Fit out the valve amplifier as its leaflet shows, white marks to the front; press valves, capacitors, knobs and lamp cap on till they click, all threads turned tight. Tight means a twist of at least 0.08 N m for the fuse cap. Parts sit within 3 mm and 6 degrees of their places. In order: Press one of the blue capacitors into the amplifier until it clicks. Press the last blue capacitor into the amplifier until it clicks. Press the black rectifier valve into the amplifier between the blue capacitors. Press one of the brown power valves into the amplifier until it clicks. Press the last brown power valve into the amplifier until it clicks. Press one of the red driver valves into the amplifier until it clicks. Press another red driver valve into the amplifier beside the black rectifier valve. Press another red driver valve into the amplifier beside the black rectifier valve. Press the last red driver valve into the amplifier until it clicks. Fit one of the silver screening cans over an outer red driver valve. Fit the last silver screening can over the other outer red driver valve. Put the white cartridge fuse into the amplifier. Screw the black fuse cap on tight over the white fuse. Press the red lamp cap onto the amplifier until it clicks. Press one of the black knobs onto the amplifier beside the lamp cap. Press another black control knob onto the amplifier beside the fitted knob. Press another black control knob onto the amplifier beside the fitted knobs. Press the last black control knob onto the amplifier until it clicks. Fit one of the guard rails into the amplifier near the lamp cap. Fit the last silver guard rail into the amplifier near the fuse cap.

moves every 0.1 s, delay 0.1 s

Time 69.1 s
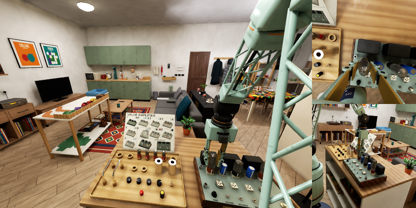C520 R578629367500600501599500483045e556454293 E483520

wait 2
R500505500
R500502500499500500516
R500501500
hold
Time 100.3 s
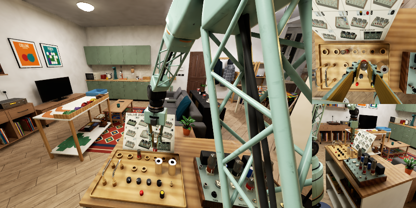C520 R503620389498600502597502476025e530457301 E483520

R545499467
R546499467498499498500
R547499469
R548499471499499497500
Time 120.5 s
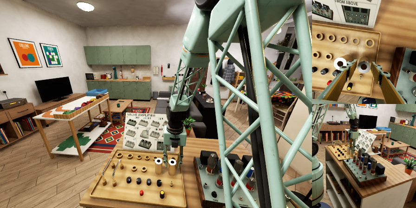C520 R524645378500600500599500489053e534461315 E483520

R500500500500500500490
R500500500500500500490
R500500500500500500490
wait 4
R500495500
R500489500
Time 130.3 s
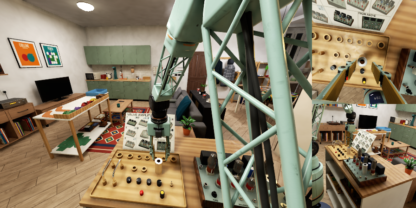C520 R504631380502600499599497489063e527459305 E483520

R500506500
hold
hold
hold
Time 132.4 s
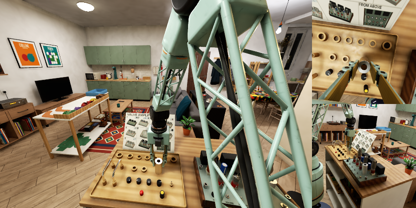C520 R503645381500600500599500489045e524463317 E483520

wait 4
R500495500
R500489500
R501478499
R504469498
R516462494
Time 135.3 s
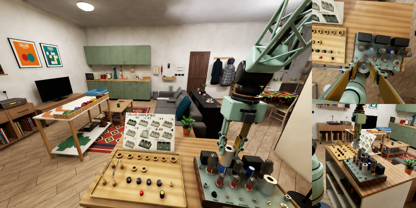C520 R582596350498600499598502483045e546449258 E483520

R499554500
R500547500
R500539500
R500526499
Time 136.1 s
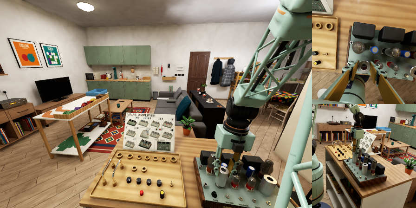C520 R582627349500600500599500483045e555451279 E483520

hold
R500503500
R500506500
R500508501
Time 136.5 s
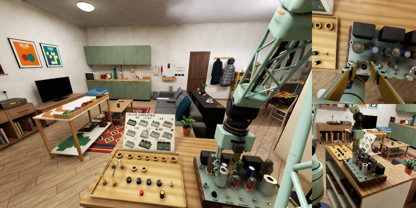C520 R582628349500600500599500483045e555452281 E483520

R500506500
R500506500
R500506500
R500506500
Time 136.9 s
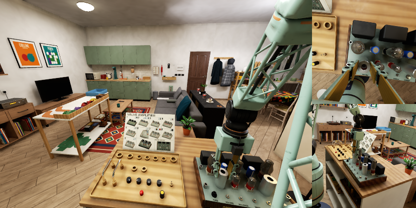C520 R582631350500600500599500483045e556452283 E483520

R500504500
R500502500
hold
hold
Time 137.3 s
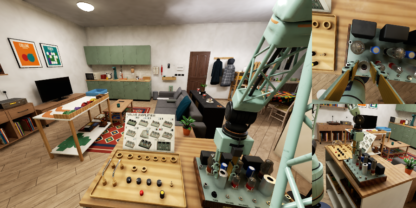C520 R582632350500600500599500483045e557452284 E483520

R500500500
hold
hold
hold
R500500500500500500515
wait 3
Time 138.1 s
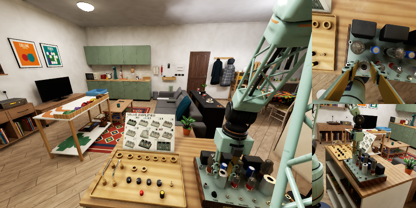C520 R582631350500600500599500483049e557452284 E483520

hold
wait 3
R500497500
R500492500
R500481500
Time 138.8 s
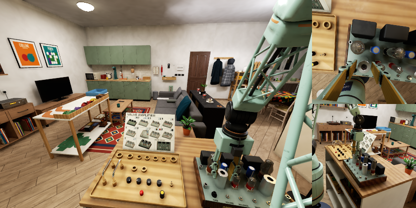C520 R582631350500600500599500483060e556452282 E483520

R499471500
R495461501
R487459502
R471472504500499500500
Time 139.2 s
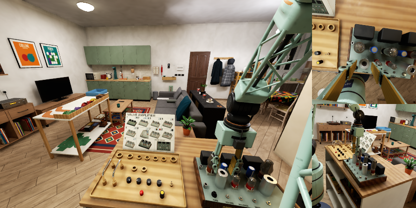C520 R581617350500600500599500483060e550450269 E483520

R457490506500498501462
R450507508499498501500
R450515507
R449519507500498503500
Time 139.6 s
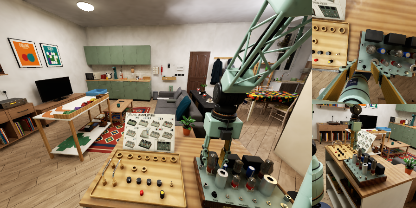C520 R563614353503600500599497485047e546449268 E483520

R449519506
R449519506
R450519506500498504500
R451519506
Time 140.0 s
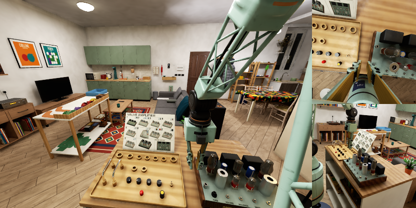C520 R542622356503600500599497486022e542451277 E483520

R452519506501498504500
R459517505
R468515503
R482513502
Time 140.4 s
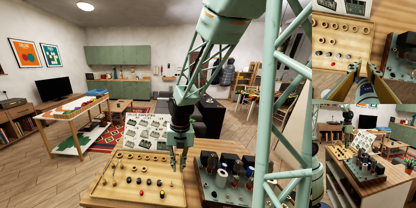C520 R526629358503600500599497489022e538452285 E483520

R493511500
R499506499
R500503500
hold
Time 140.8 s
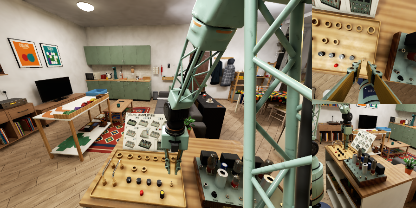C520 R521633358501600500599499489022e536453290 E483520

hold
hold
R500505500e500505501
R500513500e500513501
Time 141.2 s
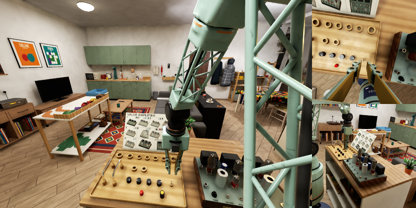C520 R521633359500600500599500489022e536453290 E483520

R500521500e499520502
R500525499e499523504
R500525500e499522504
R499521500e500521501
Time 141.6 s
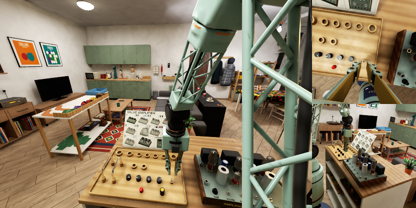C520 R521635358500600500599500489022e536455292 E483520

R499515500e501519495
R500508500e502514492
hold
hold
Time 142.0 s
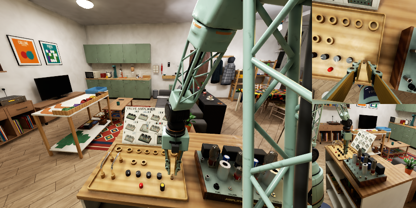C520 R521633358500600500599500489022e536453290 E483520

hold
hold
R500503500499500500500
R499506500
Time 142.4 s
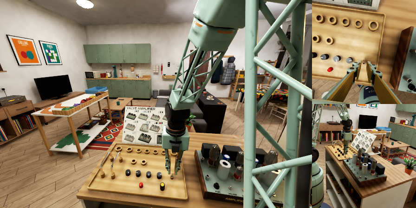C520 R521633358500600500599500489022e536453291 E483520

R499511500
R500513500
R500511501500499500500
R500507500
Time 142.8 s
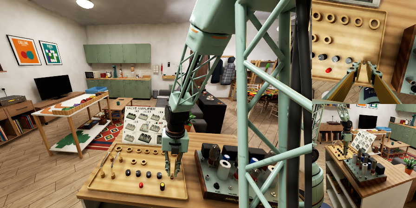C520 R521638359500600499599500489022e535455296 E483520

R500504499
hold
hold
R500499500500500500478
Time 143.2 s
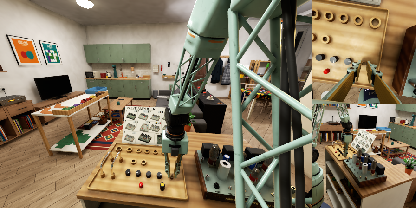C520 R521639358500600499599500489022e534455297 E483520

hold
hold
hold
hold
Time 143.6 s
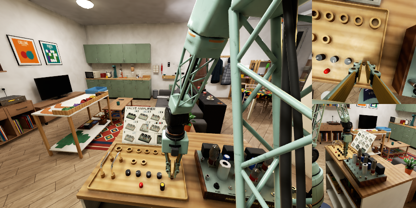C520 R521639358500600499599500489008e534455297 E483520

hold
hold
hold
R500495500
R500489500
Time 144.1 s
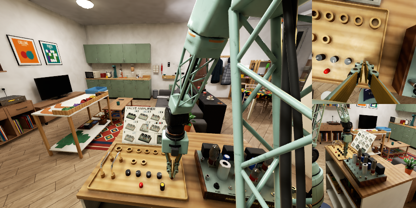C520 R521639358500600499599500489005e534455297 E483520

R502478499
R505469498
R516462493500501500500
R528463488
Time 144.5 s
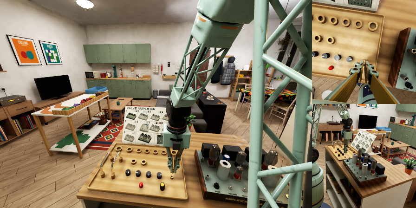C520 R522628358500600500599500489005e537453287 E483520

R541473483499502499500
R548486480
R550495479499502498500
R550496479499502497500
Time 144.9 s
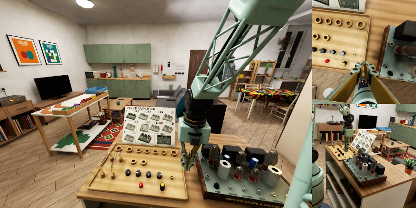C520 R542618349496600501599504487005e544449266 E483520

R548497479499502496500
R546498480498502495500
R543499481498502495500
R539500483
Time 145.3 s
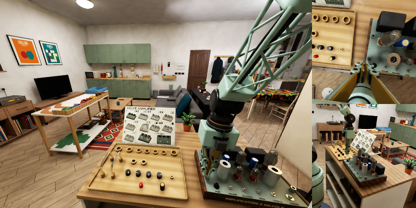C520 R561617341497600501599504485005e546449258 E483520

R529503487498501496500
R515507493
R506509497
hold
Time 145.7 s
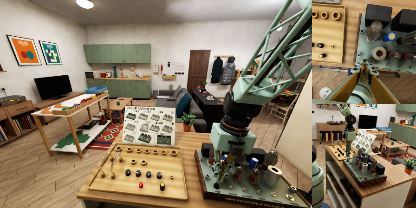C520 R569619337499600500599500483005e546449259 E483520

hold
hold
R500502500
R500504500
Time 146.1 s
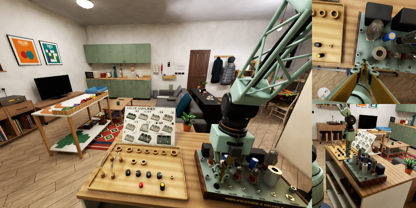C520 R569619337500600499599500484005e546449260 E483520

R500505501
R500504500
R500503500
R500503500
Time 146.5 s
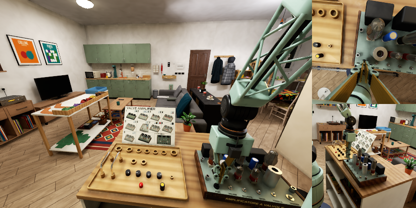C520 R569621337500600499599500484005e547449262 E483520

hold
hold
hold
R500503500
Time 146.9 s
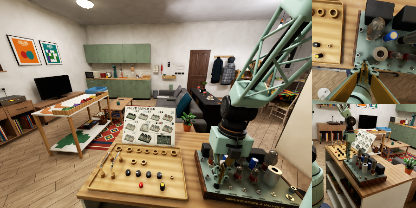C520 R569622337500600499599500484005e547449263 E483520

R500507500
R500509500
R500508500
R500506500
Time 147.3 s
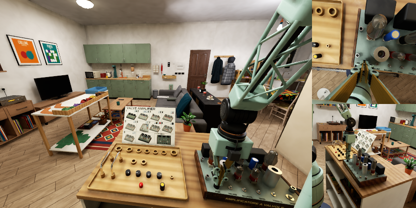C520 R569624337500600500599500484005e548449265 E483520

R500504500
hold
hold
R500500500
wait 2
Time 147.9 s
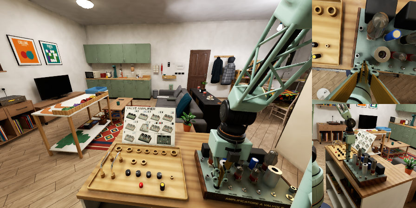C520 R569626337500600499599500484005e548449266 E483520

hold
R500500500500500500514
hold
hold
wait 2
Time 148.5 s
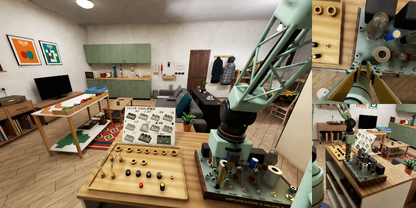C520 R569626337500600499599500484020e548449266 E483520

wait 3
R500496500
R498491500
R492485501500498500500
R484482502500495500500
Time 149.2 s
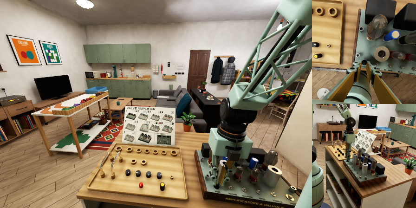C520 R568623337500600500599500484020e548449264 E483520

R471488503500491500500
R460499504500486501521
R455506506500484501500
R455507505500484502500
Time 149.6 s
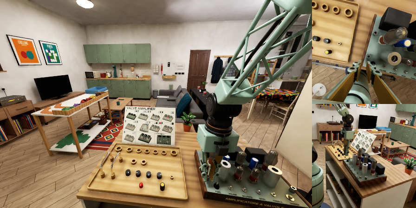C520 R555620339502600500600498500021e545449259 E483520

R455508504500484503500
R454509504500484504500
R453508504499484504500
R452508505499484504500
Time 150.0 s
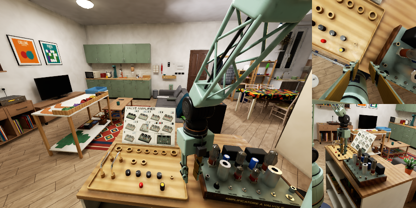C520 R534623342504600500597496526041e542449265 E483520

R451509505499483505500
R451509505500483505500
R453510505500483505500
R463515503499487504500
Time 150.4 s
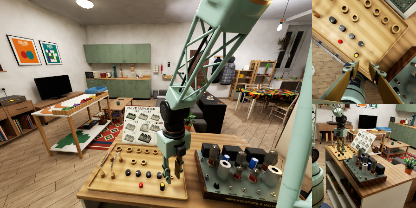C520 R516626344504600500589497546041e538450272 E483520

R475520502499492504500
R487518501499496504500
R496512500
R500506500
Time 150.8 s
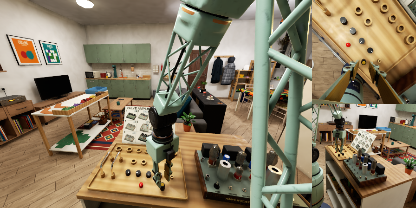C520 R507633345502600499583499555041e531452283 E483520

hold
hold
hold
R500504500
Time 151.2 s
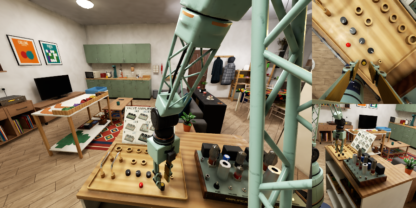C520 R507634345500600499583500555041e532452283 E483520

R499508500
R499515501
R500519500
R500517500
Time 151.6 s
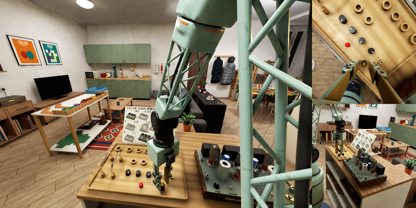C520 R506638345500600499583500555041e530453287 E483520

R500511499
R500504500501500500500
hold
R500500500
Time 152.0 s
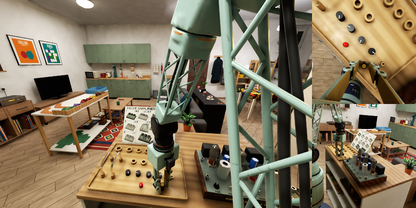C520 R506643345500600500583500555041e528455292 E483520

R500500500500500500460
hold
hold
hold
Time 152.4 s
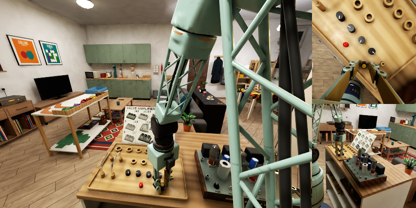C520 R506642345500600500583500555032e528454292 E483520

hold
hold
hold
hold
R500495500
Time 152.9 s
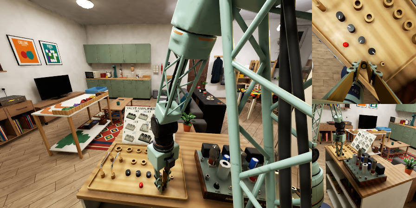C520 R506642345500600500583500555024e528455292 E483520

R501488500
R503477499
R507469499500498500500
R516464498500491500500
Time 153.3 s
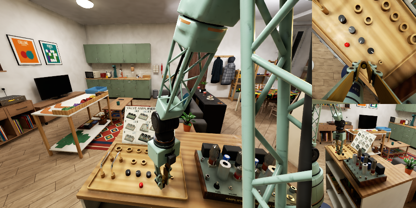C520 R507636345500600500583500556024e531453286 E483520

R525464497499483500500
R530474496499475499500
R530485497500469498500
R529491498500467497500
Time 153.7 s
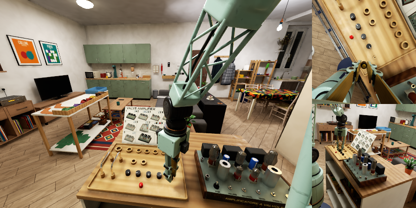C520 R519622343498600501559501581024e540449267 E483520

R531493496500467497500
R533496496500469497500
R534497496500470497500
R534497496500469497500
